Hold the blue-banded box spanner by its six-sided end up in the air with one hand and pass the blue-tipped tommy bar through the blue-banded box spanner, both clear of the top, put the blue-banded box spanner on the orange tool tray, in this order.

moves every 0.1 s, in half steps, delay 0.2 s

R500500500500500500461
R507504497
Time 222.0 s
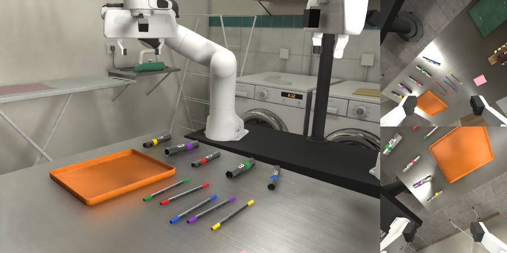C516 R468522501501600495402500479080e471500618 L574516437499600500506500400080e690479464

R521512494
R543524486500502500500
R566536477498504501500
R584542473496506501500
R587542474494510502500e497508487
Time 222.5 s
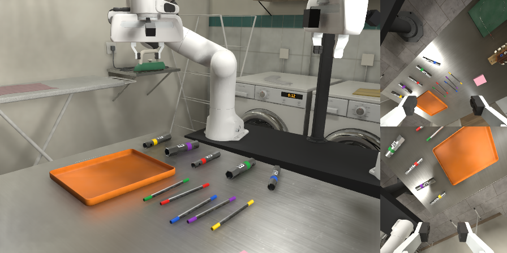C516 R477527498500600495402499481041e471500616 L574516437499600500506500400080e690479464

R584542473493512501500e499508483
R587542471493512501500e504504479
R588540472491514502500e505502475
R588540472491514502500e509500472
R587540474492514499500e510500468
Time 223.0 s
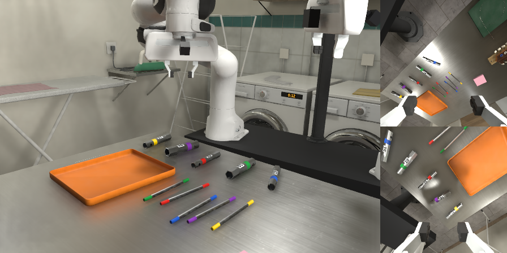C516 R501538490497599489400496493041e472501611 L574516437499600500506500400080e690479464

R588540472492512499500e512500464
R588540472491512502500e517498461
R587540471490514500500e520498458
R585542472490514500500e520500455
R585542472490514500500
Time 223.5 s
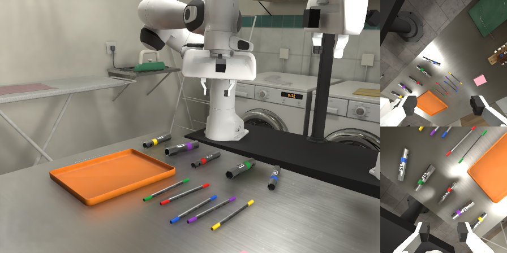C516 R526550483495598482400496507041e476500600 L574515437499600500506500400080e690479464

R585542472490514500500
R584544470489514499500
R581550470487516500500e532508448
R580552471487518500500e534512447
R571554473486518499500
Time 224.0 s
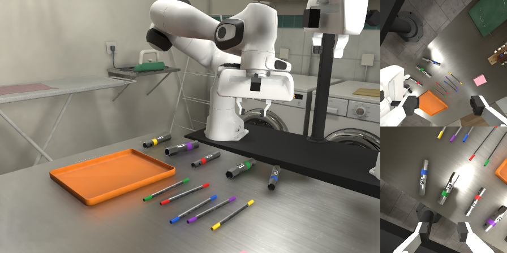C516 R549562475491596475403497522041e485500586 L574515437499600500506500400080e690479464

R554554474489514499500
R535546482492510499500
R517534489
R503520495
hold
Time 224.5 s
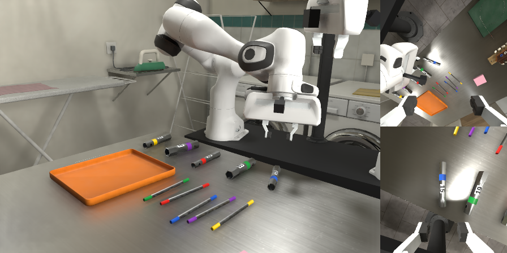C516 R563575470488594469406500534041e493504575 L574515437499600500506500400080e690479464

hold
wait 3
R497500500
hold
hold
R500502500
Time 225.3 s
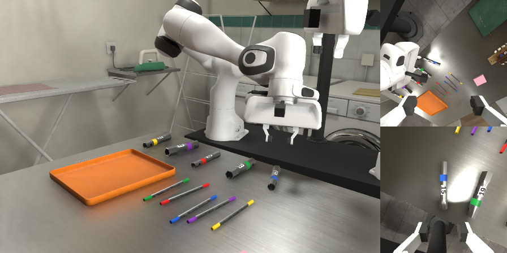C516 R562576469488594468406500534041e492504575 L574516437499600500506500400080e690479464

R499510498
R497522497
R498538494
R498548491e489544483
R498552491e478570482
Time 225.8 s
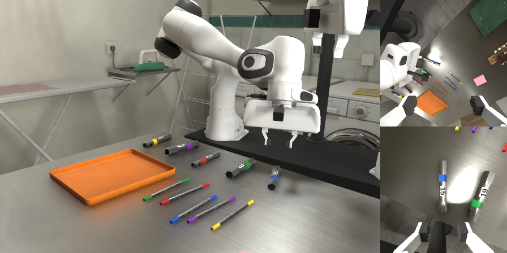C516 R562581469488594468406500534041e492506574 L574515437499600500506500400080e690479464

R495550491e476576486
R497542493e483566488
R499534496e489550493
R499522496e492534496
R499512498e496520498
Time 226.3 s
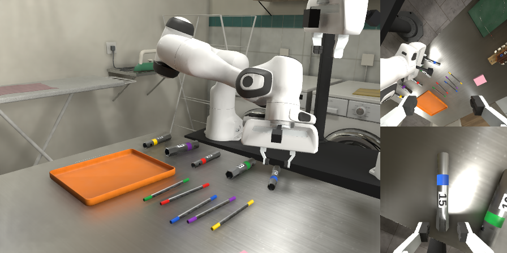C516 R561593467489594468406500534041e488524570 L574516437499600500506500400080e690479464

R500506500e497510500
hold
R500500500500502500500
R500500500500502500460
hold
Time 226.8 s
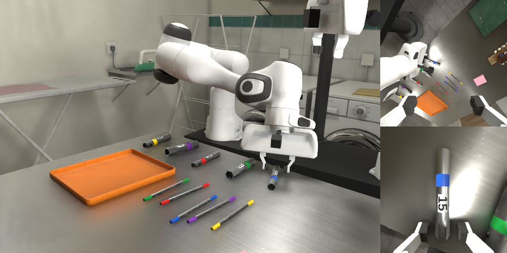C516 R561595466488594468406500534041e487527570 L574516437499600500506500400080e690479464

hold
hold
hold
hold
hold
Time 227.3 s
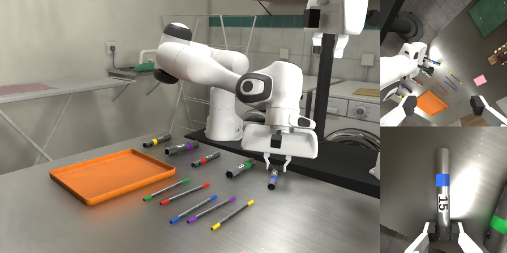C516 R561595466488594468406500535021e487527570 L574516437499600500506500400080e690479464

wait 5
R500486500 L489510499500498500460
R495468504 L477524498500492500460
R479440509497498500500e480476524 L463536496500476500460
R463422517494494502500e467470542 L457544494498460501500
R443422525488488504500e454468561 L455540495498454501460
R434434530479484506500 L465532495500452503467
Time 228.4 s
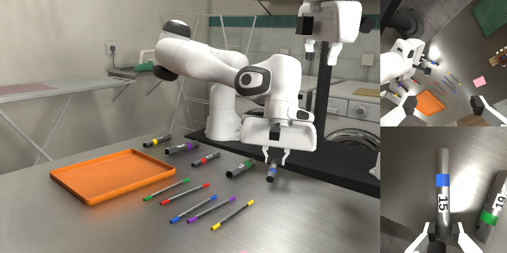C516 R558586468488593466406500533021e483522575 L568522436500600500519500402067e683478465

R425444535475482505500 L471526495498452504500
R422452537475480505500e441494602 L472524497498452504500
R416458540475480505500e445506607 L472522497500452503500
R413462539477480503500e453512610 L473522496500454503500
R413464539477480503500e461520611 L475522497498454504500
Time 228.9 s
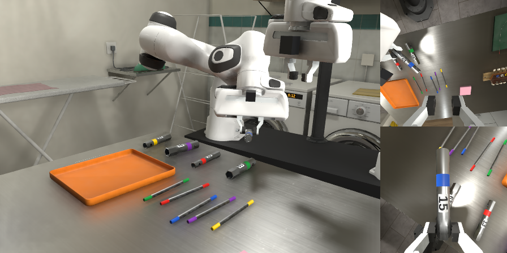C516 R539569477491584446401500517021e468518600 L559530435498600499562500421024e675475468

R415466541476482502500e468528610 L475522497498454504500
R415468541476482499500e477534609 L475522497500454503500
R415468541477482498500e485538605 L473522496500452503500
R413470539477482498500e494540600 L472524497500454503500
R413468539477482498500e501540594 L473524499500454503500
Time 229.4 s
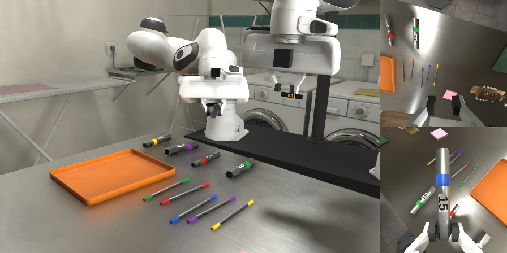C516 R515559488501570428400500498021e460525631 L552536434497600498590502457024e667475470

R415466541479484496500e510516585 L475522497500454503500
R416464540479486496500e516494574 L473522496500454503500
R425466535485490497500e516496561 L475522497501454504500
R436470529492494499500e513508548 L473524496501454504500
R456476522494498499500 L475522497500454503500
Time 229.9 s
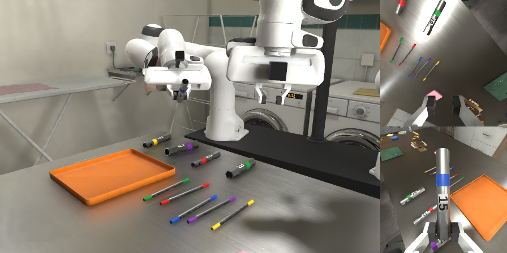C516 R491550499515554417402500482021e463529653 L544543433496600496600504502024e660477470

R473484514 L475524497500454503500
L475522497499454506500
R497498500 L475522497499454506500
L475522497501454504500
L476522496501454504500
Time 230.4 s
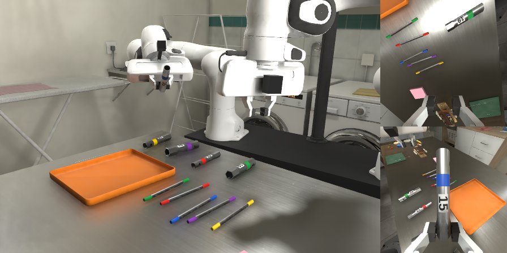C516 R483546503517551416402500480021e464530658 L537549432495600495588507547024e653480469

L476522496500454503500e481520487
L476522499501454504500e484524480
L477524498501454504500e486524480
R501500502 L479522496501454504500e485524481
L477520498501454504500e485524484
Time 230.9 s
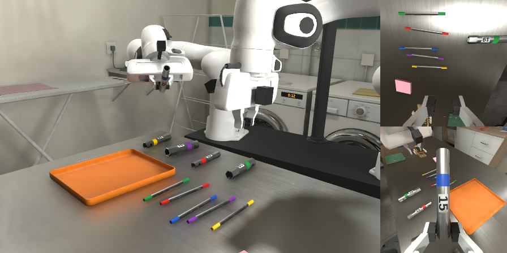C516 R483546503517551416402500480021e464530658 L531555431494600494558509581024e648486465

L480520498501454504500e484520490
L480520498502454506500e486522489
L480522501502454506500e486522489
L483522495501454504500e485520491
L483520498501454504500e487522490
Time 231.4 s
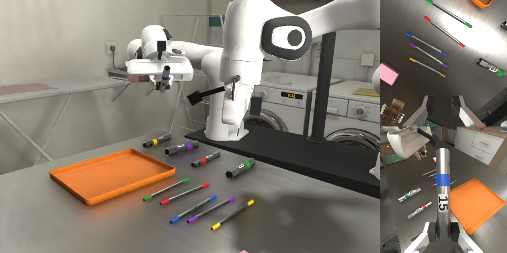C516 R483546503517551416402500480021e464530658 L525561431493599492515509598024e644492461

L483520498502454506500e487520493
L485520497502454506500e488520492
L484520500502454506500e490522490
L485520497502454506500
L485522497504454505500
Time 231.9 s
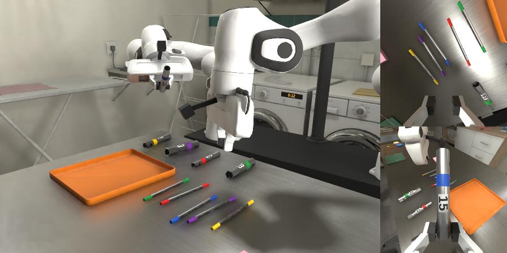C516 R483546503517551416402500480021e464530658 L520566430492599491469506595024e640497459

L486524499502454506500e488522492
L487528497502458506500e491524489
L489530496502466506500
L490526500503478503500
L494522499501488502500e495516494
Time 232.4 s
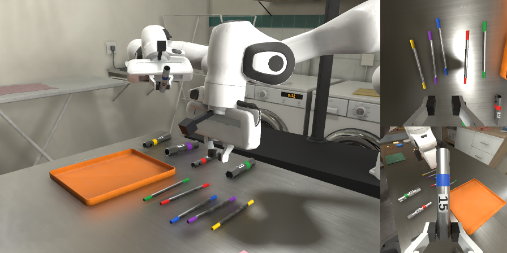C516 R483546503517551416402500480021e464530658 L517573429491599490432501573024e637503458

L500512497e501512492
hold
L500498500
hold
hold
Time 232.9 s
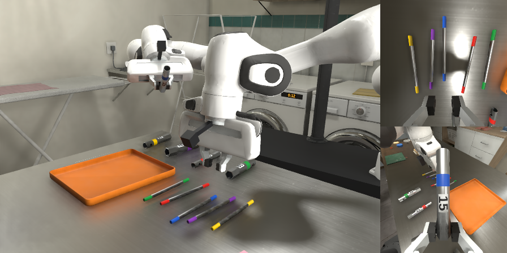C516 R483546503517551416402500480021e464530658 L515577429491599490426500567024e636505457

hold
L500510500
L500524500
L500540500
L499548498e496528488
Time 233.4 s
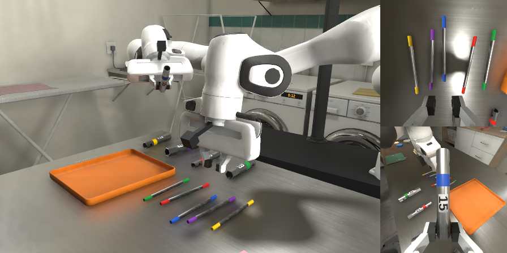C516 R483546503517551416402500480021e464530658 L516580429491599490426500567024e636506456

L499552498e497536484
L499552498e497532487
L497542500
L497532500
L500522500
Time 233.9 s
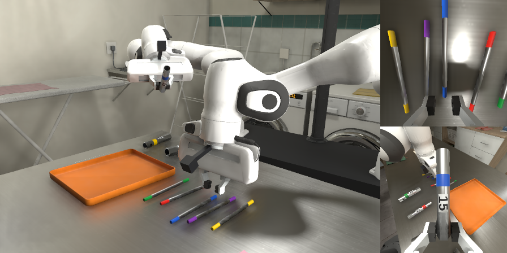C516 R483546503517551416402500480021e464530658 L515593429491599490426500567024e634514453

L502514499
L500506500
hold
L500500500500500500476
hold
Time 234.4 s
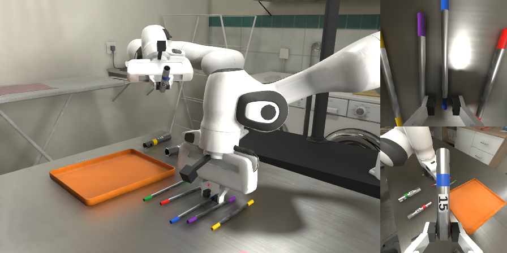C516 R483546503517551416402500480021e464530658 L515596428491599490426500567024e634515453

hold
hold
hold
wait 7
R510508502 L500486503
R523516502500498500500 L502468506
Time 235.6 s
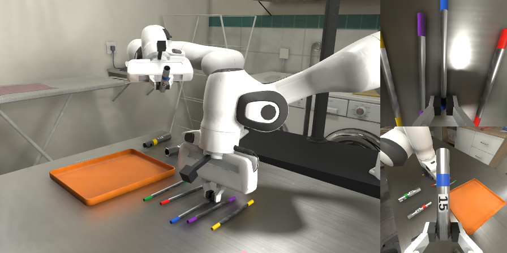C516 R483546503517551416402500480021e464530658 L515596428491599490426500567007e634515453

R539526504503496500500 L511440520
R551532505504494502500 L519422533501500502500
R543526506504494502500 L525416550504506505500
R524518504 L529424559509512508500
R511508501 L533432566514516511500
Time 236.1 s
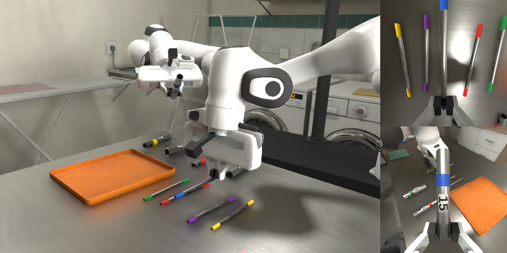C516 R493552505519553418403499477021e464529657 L519580436488599490427498569007e641504454

L537438571519520513500
R500500500 L535442575520522512500
L536444576520520512500
L536448579520520512500
L537450581520520512500
